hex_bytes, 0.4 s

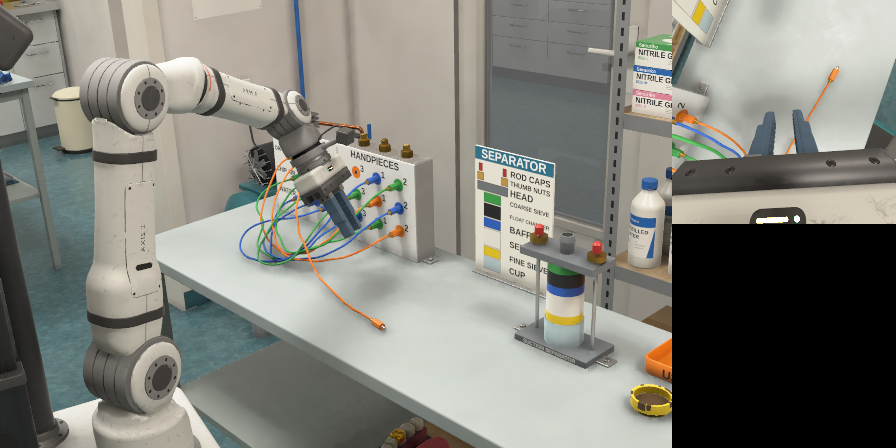R -10 591 1463, 45 87 -20, -41 0 -91, 20. Base. Camera 722, -2 37 93, 100 6 0

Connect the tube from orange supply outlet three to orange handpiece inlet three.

9ACB3FAF962A808B58D19800800800
